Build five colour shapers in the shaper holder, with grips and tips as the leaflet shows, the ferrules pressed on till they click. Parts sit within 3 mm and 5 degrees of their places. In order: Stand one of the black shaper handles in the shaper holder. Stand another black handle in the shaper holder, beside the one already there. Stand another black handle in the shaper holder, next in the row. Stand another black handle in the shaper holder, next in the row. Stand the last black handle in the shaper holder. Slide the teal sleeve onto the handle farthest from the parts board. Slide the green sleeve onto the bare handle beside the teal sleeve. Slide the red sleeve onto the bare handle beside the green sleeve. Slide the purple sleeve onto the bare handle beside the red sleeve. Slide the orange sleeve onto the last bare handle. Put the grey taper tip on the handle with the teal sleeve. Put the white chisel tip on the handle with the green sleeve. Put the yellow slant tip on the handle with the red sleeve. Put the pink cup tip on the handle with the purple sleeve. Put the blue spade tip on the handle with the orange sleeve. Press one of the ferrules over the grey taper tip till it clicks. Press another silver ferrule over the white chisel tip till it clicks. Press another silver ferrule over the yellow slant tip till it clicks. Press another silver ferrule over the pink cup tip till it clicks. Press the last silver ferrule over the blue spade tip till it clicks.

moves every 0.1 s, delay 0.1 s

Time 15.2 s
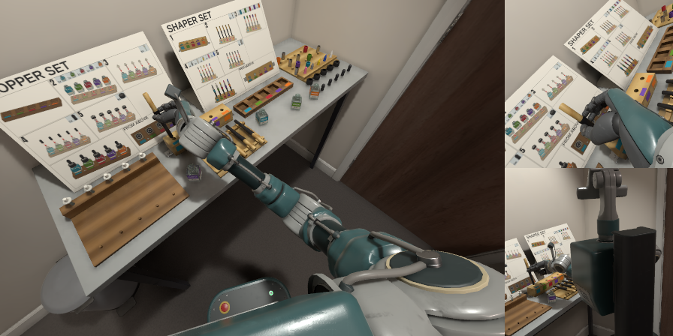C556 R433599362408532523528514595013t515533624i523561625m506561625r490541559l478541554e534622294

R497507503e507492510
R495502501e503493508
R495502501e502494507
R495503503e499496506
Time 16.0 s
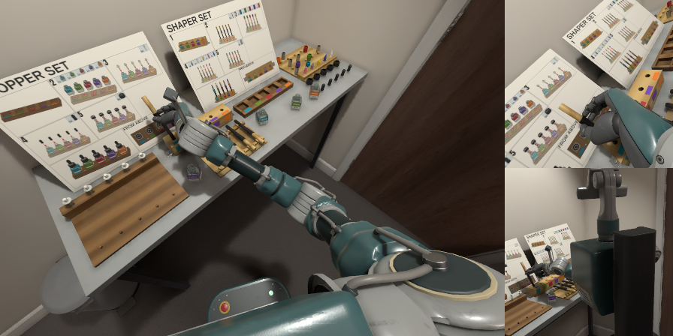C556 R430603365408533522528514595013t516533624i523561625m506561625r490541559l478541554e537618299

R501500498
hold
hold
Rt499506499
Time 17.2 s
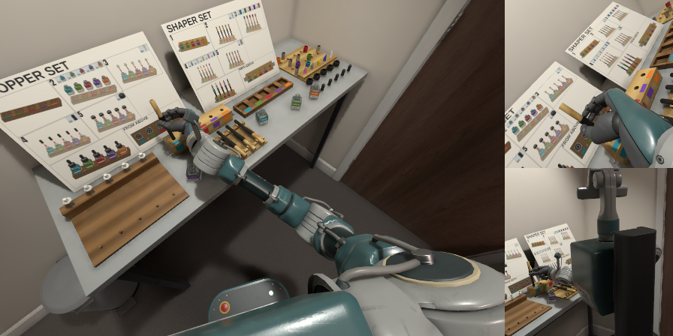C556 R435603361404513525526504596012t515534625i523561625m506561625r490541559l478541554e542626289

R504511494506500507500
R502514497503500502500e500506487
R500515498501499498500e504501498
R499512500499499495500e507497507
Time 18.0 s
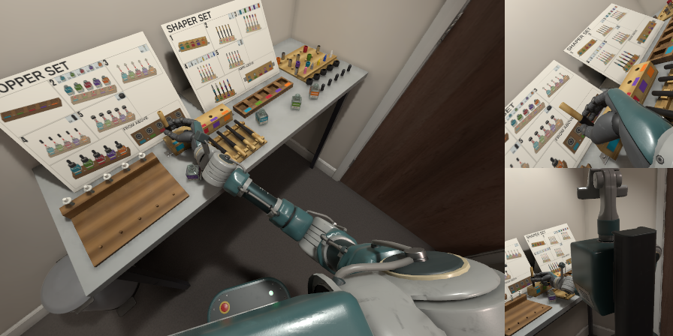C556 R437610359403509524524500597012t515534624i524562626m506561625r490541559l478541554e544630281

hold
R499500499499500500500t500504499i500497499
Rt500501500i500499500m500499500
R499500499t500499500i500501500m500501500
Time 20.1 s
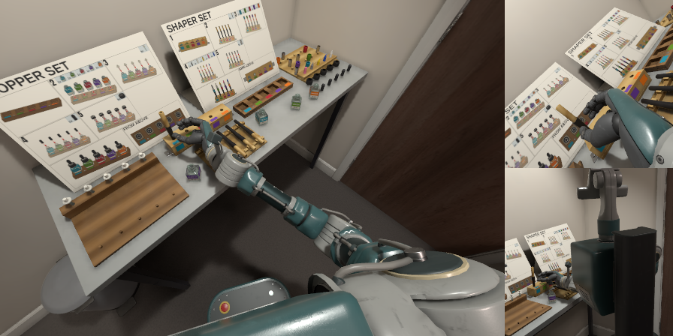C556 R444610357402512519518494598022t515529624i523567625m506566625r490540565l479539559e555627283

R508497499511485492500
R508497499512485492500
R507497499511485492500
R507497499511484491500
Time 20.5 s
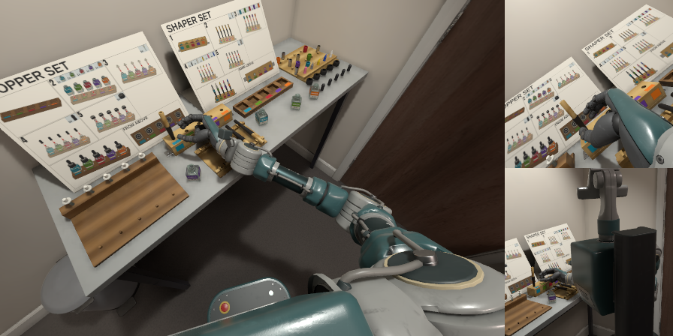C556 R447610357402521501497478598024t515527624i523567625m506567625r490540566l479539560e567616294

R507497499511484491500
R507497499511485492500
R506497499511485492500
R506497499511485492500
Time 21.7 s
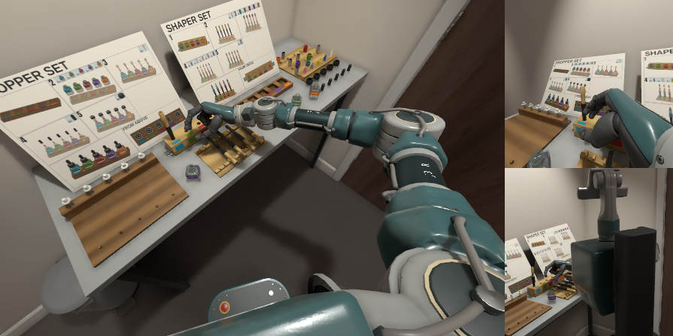C556 R456609355428560465432453557024t515527624i523567625m506567625r490540566l479539560e576574318

R506498497511485491500
R506499497511485492500
R505499497511485492500
R505499497511485492500
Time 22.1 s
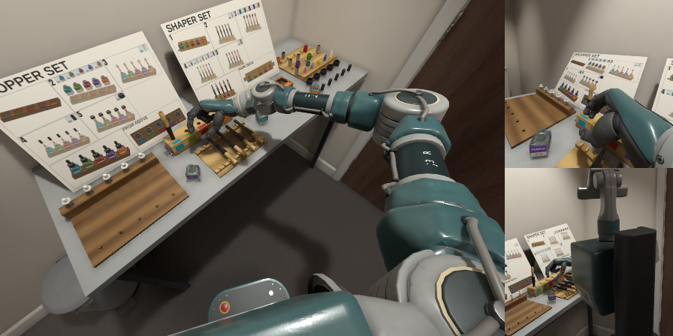C556 R460609354444574462417455534024t515527624i523567625m506567625r490540566l479539560e572566322

R505499497511485491500
R505499496511485491500
R505500496511485492500
R505501496511485492500
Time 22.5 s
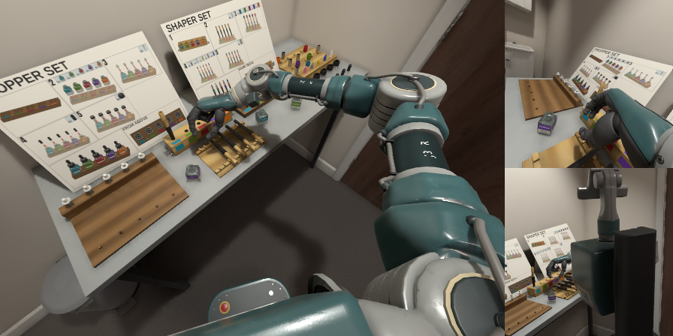C556 R463609353461585464408462509024t515527624i523567625m506567625r490540566l479539560e568560324

R505501496511485491500
R505500496511485491500
R505501496511485492500
R505502496511485492500
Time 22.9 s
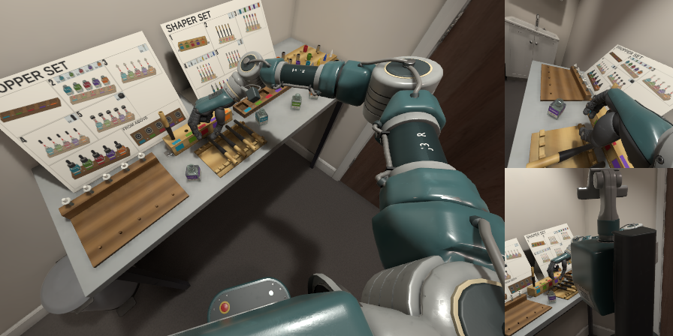C556 R466610352479593471405473484024t515527624i523567625m506567625r490540566l479539560e563555326

R505503496511485492500
R506504495511485491500
R506503495511485491500
R506504495511485492500
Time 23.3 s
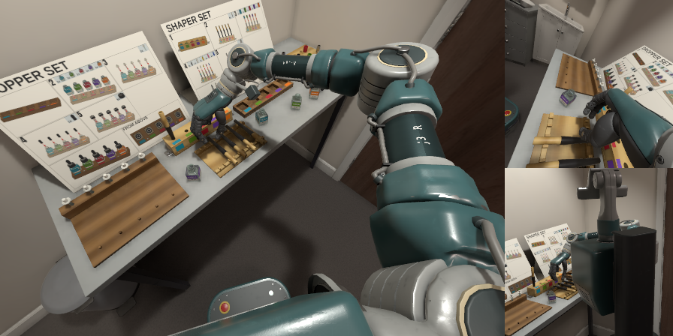C556 R469612352494598483409488461024t515527624i523567625m506567625r490540566l479539560e558550328

R505505495511485492500
R506506495511485492500
R506506495511485491500
R505507495510487492500
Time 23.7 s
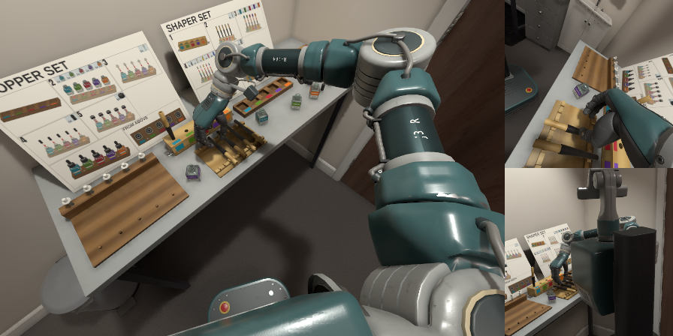C556 R472614351507600499419505442024t515527624i523567625m506567625r490540566l479539560e555546328

R504507495508489493500
R503505496506492496500
R501502498503496498500
hold
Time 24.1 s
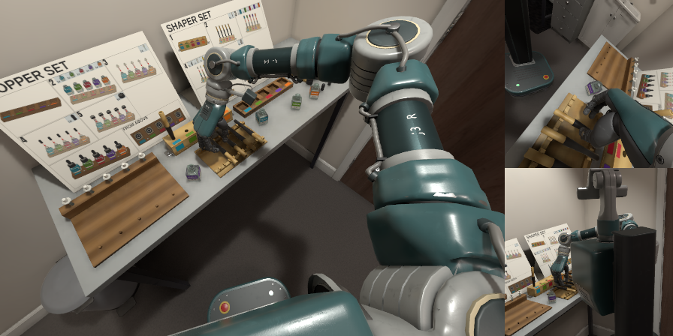C556 R475617350515598513430520431024t515527624i523567625m506567625r490540566l479539560e552543328

hold
R500507499t500502500i500499500m500497500
R501514500i501500500m500499500
R501519500t500506499i500498500m500498499r500500498l500501498
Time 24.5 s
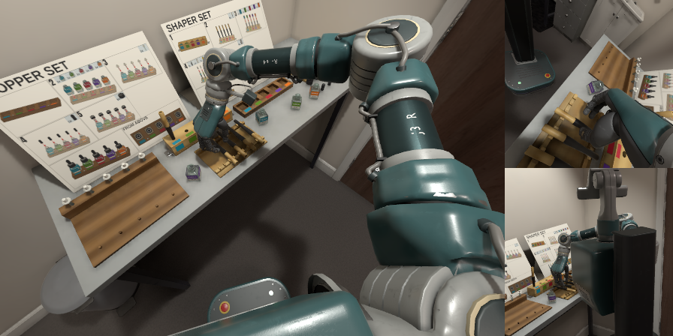C556 R475618350516598513431521431024t515528624i523566625m506566625r490540566l479539560e552543328

R501517500t500499500i500500501m501500500r500501500l501500500
R501513499t500503499i500499500m500498500r500501499l501500500
R501509499t500499501i500498500m500499501r500500501l500500501
R500505499t500502500m500499500r499500500
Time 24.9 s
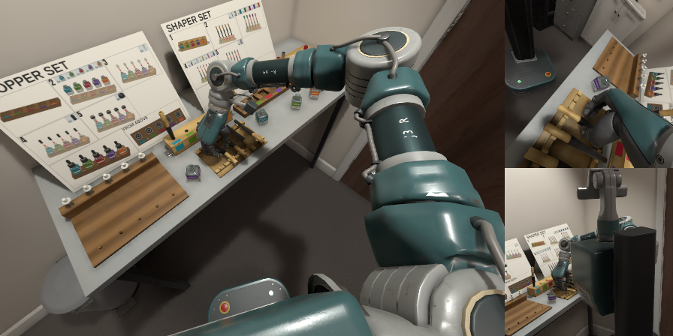C556 R475625350516598513431521431020t515530624i524566626m507564625r491540566l479539559e551547329

Rt500499500
Rt500499500
Rt500502500i500497500m500497500
Rt500504500i500495500m500495500
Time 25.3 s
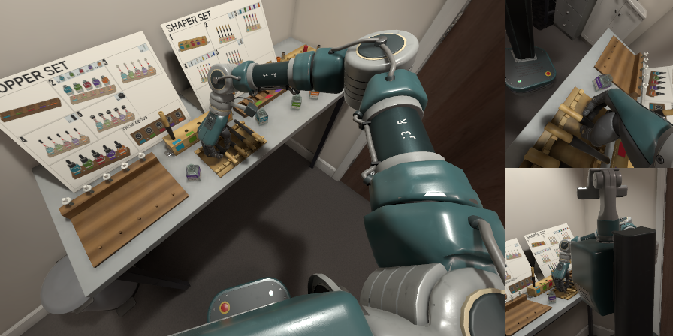C556 R476626351516598513430520431018t515531624i523564625m507563625r490540566l478539560e551548329

Ri500495500
Rt500499500i500499500m500495500
Rt500504499i500498499m500499499
Rt501507498m499499499r500500497l500500497
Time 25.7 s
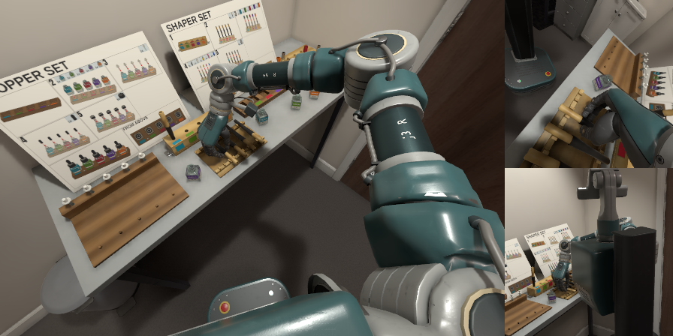C556 R476626351516598513430520431014t515531625i524560626m507559626r490540566l478539560e551548329

Rl501500497
Ri499497499m500497499r500500497
Ri499496499r500500497l501501498
Rt500505499l500500498
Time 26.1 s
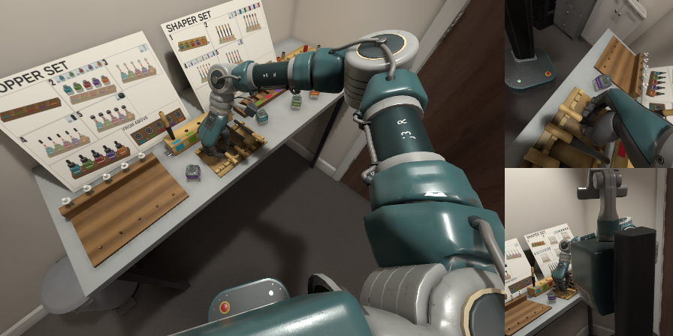C556 R476626351516598513430520431012t515533624i524561625m506560625r490540562l479539557e551548329

hold
Rt500506499r500501498l500501498
R499495499500501500500
R499487499
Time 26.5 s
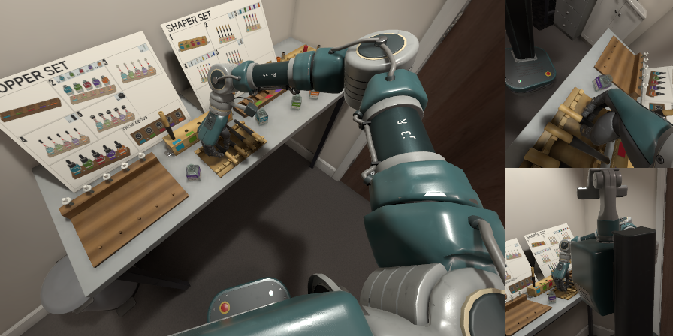C556 R476626351516598513430520431012t515532624i524560625m507559625r490541560l478541554e551548329

R499483499498504501500
R499486499495509504500
R499490501492514505500
R498491502490516506500
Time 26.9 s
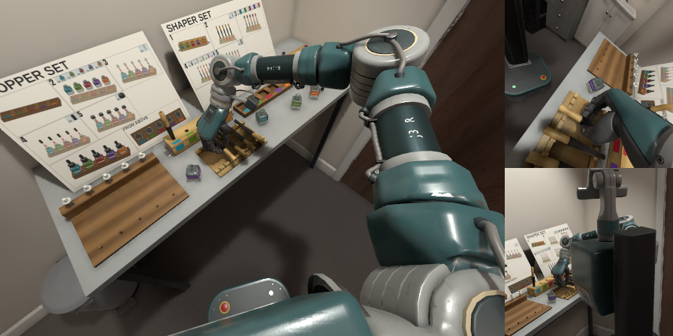C556 R475620350513599507424515437012t515533625i524560625m507559625r490541559l478541554e553546329

R498491502489516507500
R497491501490516507500
R498491502490516507500
R497491502490516507500
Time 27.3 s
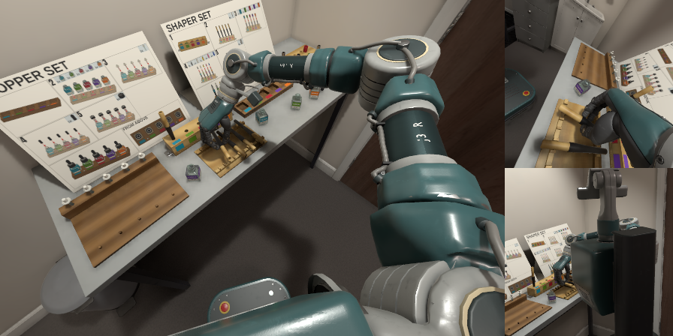C556 R474617351504600491411500454012t515533625i524560625m507559625r490541559l478541554e558549328

R497491503489516507500
R496491502489515507500
R496492502490515507500
R496492502490516507500
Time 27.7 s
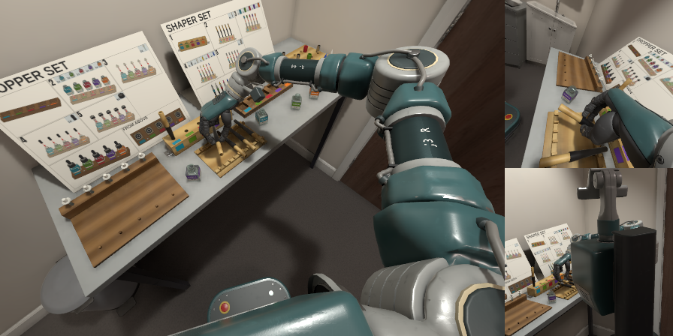C556 R472613352491597476404485476012t515533625i524560625m507559625r490541559l478541554e563552326

R497492503490516507500
R496493503489516507500
R496493503489516507500
R495492502490516507500
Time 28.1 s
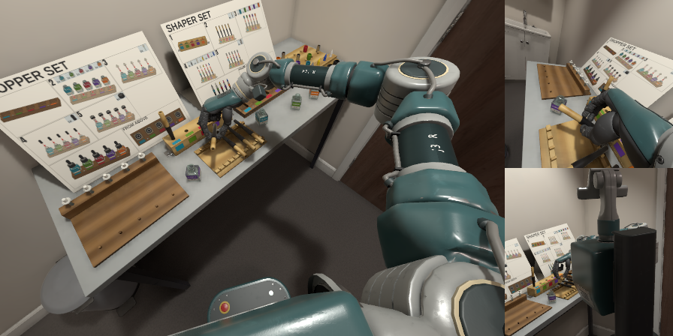C556 R470610353475591466403474501012t515533625i524560625m507559625r490541559l478541554e568555325

R495492502490516507500
R495493502490516507500
R495494503490516506500
R495494503490516506500
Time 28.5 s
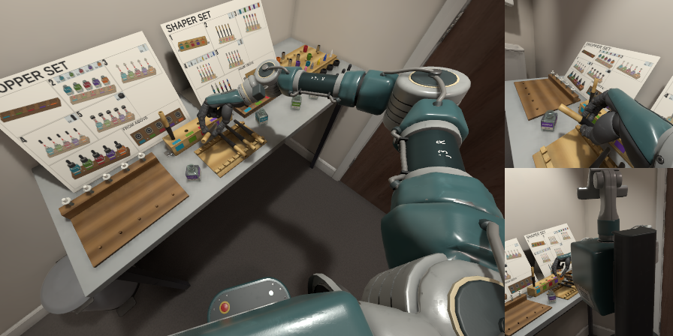C556 R468607354459582461409467527012t515533625i524560625m507559625r490541559l478541554e573558322

R494493503490516507500
R494493502490516507500
R494494503490516507500
R494494503490516506500
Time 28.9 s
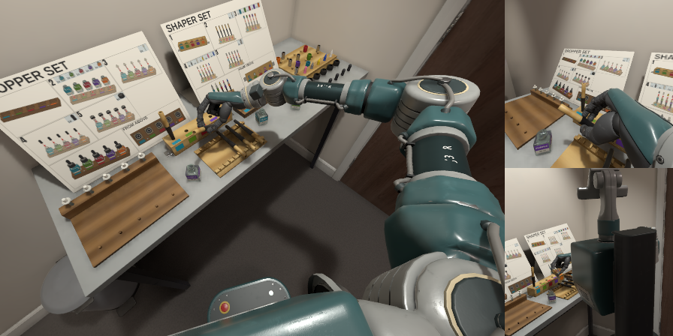C556 R465604356443572461421465551012t515533625i524560625m507559625r490541559l478541554e578560320

R493494503490516506500
R493494502490516506500
R492495502490516506500
R492495503490517506500
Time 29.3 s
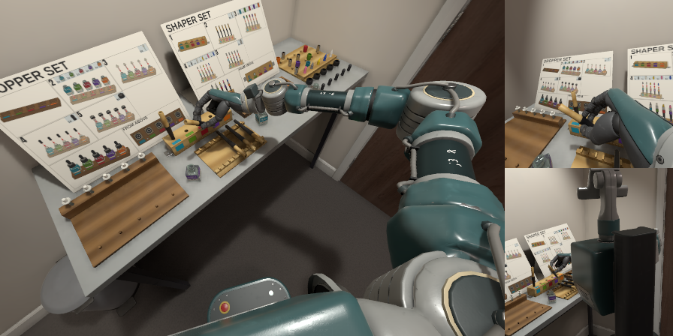C556 R462601358429561466438468572012t515533625i524560625m507559625r490541559l478541554e580561318

R492495503490517506500
R492495503490517506500
R491495503490516506500
R490495503490516506500
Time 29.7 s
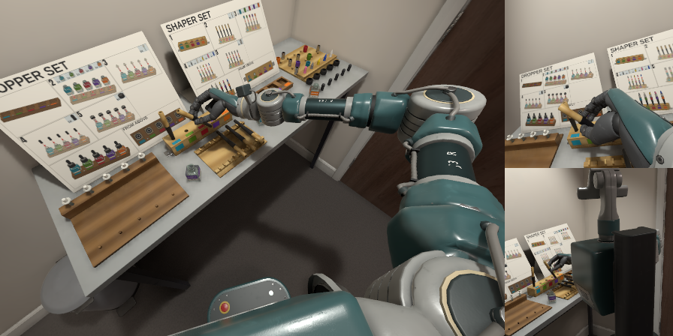C556 R459599360417550476459475588012t515533625i524560625m507559625r490541559l478541554e581563318

R490495503491517506500t501507498i500498500r500501500e495515500
R489495503491517505500e495520499
R489497503490517505500e490520501
R488496504490516505500e489521501
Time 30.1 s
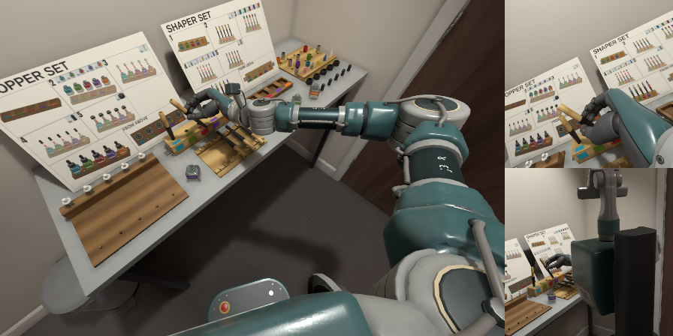C556 R455597363409541490483486597012t515533624i524561626m507560625r490542559l478541554e580568318

R487497505490517505500e484523502
R486497504490517505500e482524502
R485498505490517505500e477526502
R484499507490517505500e473526502
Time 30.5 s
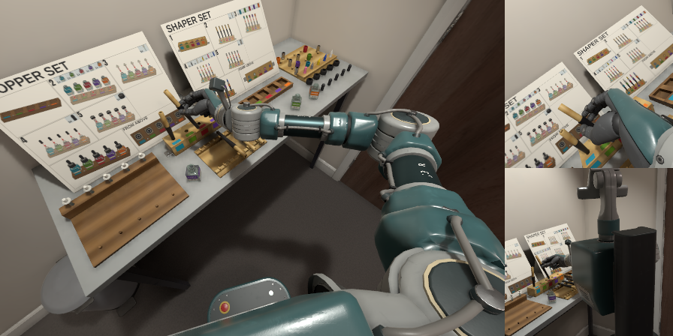C556 R450596366406534506507500600012t515533624i524561626m507560625r490542559l478541554e574576319

R483501508491516504500e470527501
R483502509493513503500e469523501
R486503506495509502500
R493501503
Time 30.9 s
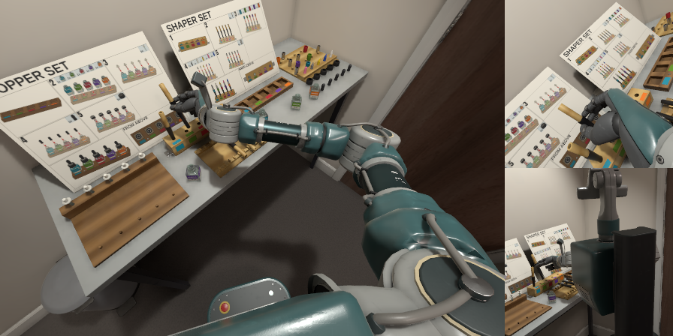C556 R443596370407531521526513596012t515533624i524561626m507560625r490542559l478541554e563586319

Rt501506499i499496499
R500499499
hold
R498499499500500500500
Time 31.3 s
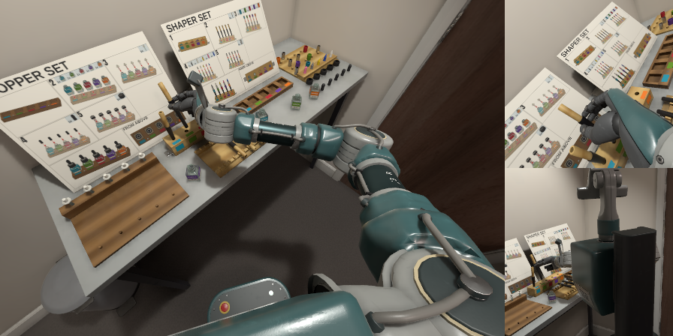C556 R442597370408531523528514595012t515533625i524560626m507560625r490542559l478541554e560588319

hold
R499502499
R499508499500501501500e499511495
R499512499e497517492
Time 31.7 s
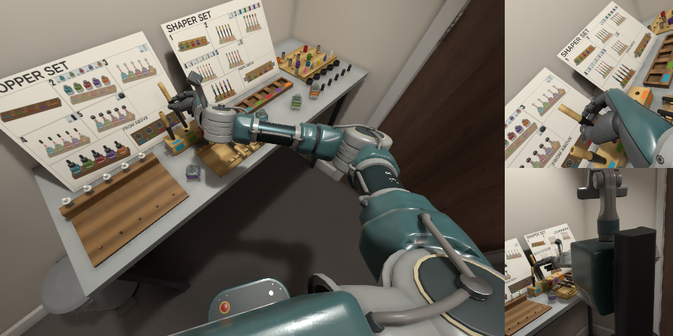C556 R442597371408531523528514595012t515533625i524560626m507560625r490542559l478541554e560588319

R499512499501501501500e497518491
R499508500501501501500e497513493
R497505500
R495503501
